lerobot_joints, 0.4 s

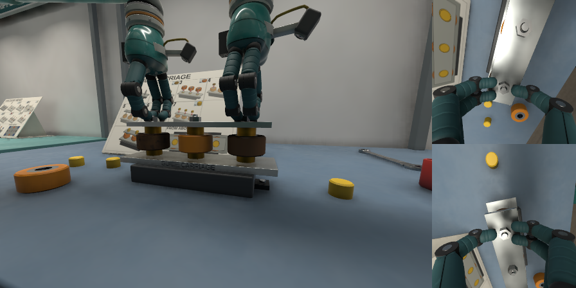R joints 143 39 -90 99 -63 81 94, 425 44 101, -1 -1 -100, -99 15 0, 21, tips 0 -19 129, 12 19 130, -12 19 131. L joints 120 84 -71 122 -71 93 -100, 425 216 101, 1 -1 -100, -97 -22 0, 21, tips 0 20 129, 12 -18 130, -12 -19 130. Torso joints 369. Base. Camera 182 26 101, 95 27 -14, 28 -96 0
{"right_j1.pos": 142.7, "right_j2.pos": 38.9, "right_j3.pos": -90.5, "right_j4.pos": 98.6, "right_j5.pos": -63.4, "right_j6.pos": 80.6, "right_j7.pos": 94.4, "right_grip.pos": 17, "right_thumb_x.pos": 0.0, "right_thumb_y.pos": -19.3, "right_thumb_z.pos": 129.0, "right_index_x.pos": 11.5, "right_index_y.pos": 18.6, "right_index_z.pos": 130.5, "right_middle_x.pos": -11.5, "right_middle_y.pos": 18.6, "right_middle_z.pos": 130.5, "left_j1.pos": 119.7, "left_j2.pos": 83.5, "left_j3.pos": -70.8, "left_j4.pos": 122.1, "left_j5.pos": -70.9, "left_j6.pos": 93.2, "left_j7.pos": -100.0, "left_grip.pos": 17, "left_thumb_x.pos": 0.0, "left_thumb_y.pos": 19.5, "left_thumb_z.pos": 129.2, "left_index_x.pos": 11.5, "left_index_y.pos": -18.3, "left_index_z.pos": 130.4, "left_middle_x.pos": -11.5, "left_middle_y.pos": -18.9, "left_middle_z.pos": 130.2, "t1.pos": 369.0, "forward.pos": 0.0, "left.pos": 0.0, "turn_left.pos": 0.0}

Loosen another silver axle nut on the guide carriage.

{"right_j1.pos": 148.6, "right_j2.pos": 38.8, "right_j3.pos": -98.1, "right_j4.pos": 99.0, "right_j5.pos": -58.2, "right_j6.pos": 75.0, "right_j7.pos": 138.1, "right_grip.pos": 16, "right_thumb_x.pos": 0.0, "right_thumb_y.pos": -18.4, "right_thumb_z.pos": 129.0, "right_index_x.pos": 11.5, "right_index_y.pos": 19.2, "right_index_z.pos": 130.6, "right_middle_x.pos": -11.5, "right_middle_y.pos": 18.6, "right_middle_z.pos": 130.4, "left_j1.pos": 116.8, "left_j2.pos": 83.0, "left_j3.pos": -67.0, "left_j4.pos": 122.0, "left_j5.pos": -71.4, "left_j6.pos": 94.9, "left_j7.pos": -146.2, "left_grip.pos": 17, "left_thumb_x.pos": 0.0, "left_thumb_y.pos": 19.8, "left_thumb_z.pos": 129.2, "left_index_x.pos": 11.5, "left_index_y.pos": -18.5, "left_index_z.pos": 130.8, "left_middle_x.pos": -11.5, "left_middle_y.pos": -18.7, "left_middle_z.pos": 130.2, "t1.pos": 368.5, "forward.pos": 0.0, "left.pos": 0.0, "turn_left.pos": 0.0}
